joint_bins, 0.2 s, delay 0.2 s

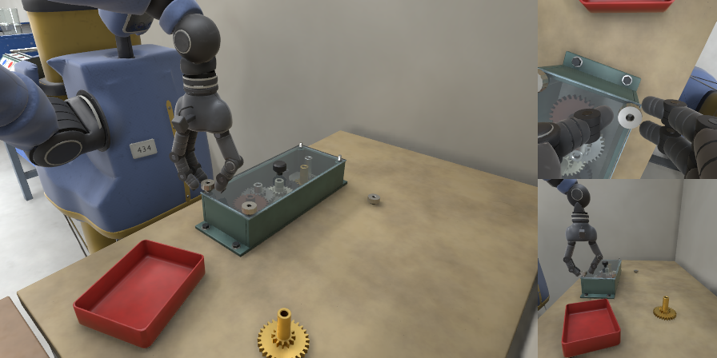R joints 147 34 -109 133 -68 43 -7, 482 -101 928, 0 -1 -100, -96 -29 0, 30, tips 0 -27 176, 15 25 178, -15 25 178. Torso joints 354. Base. Camera 1000 -501 1283, -58 65 -48, 74 67 0

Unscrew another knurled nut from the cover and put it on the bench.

126 129 130 128 126 128 201 50 128 128 128 128 128 128 128 128 128 128 128 128 128
